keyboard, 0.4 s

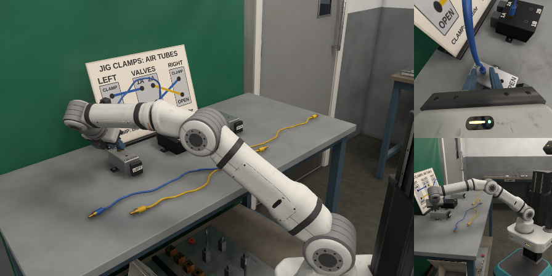R -315 524 1061, 22 74 63, 94 0 -34, 28. Base. Camera 598, -1 43 90, 100 3 0

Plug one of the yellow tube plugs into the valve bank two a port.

> r32 s35 k1 j1
